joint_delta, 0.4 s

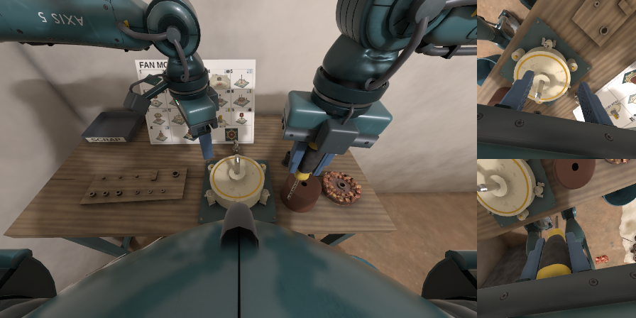R joints 118 41 -90 131 -61 89 -83, 284 -114 262, -2 2 -100, -13 -99 -2, 29. L joints 118 31 -104 113 -67 82 17, 376 84 228, 0 1 -100, 87 49 0, 64. Torso joints 388. Base. Head 0 50. Camera 106 0 491, 64 0 -77, 0 -100 0

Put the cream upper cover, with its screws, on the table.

R565718458544522570709472 L447354480401469442557500 B500500500
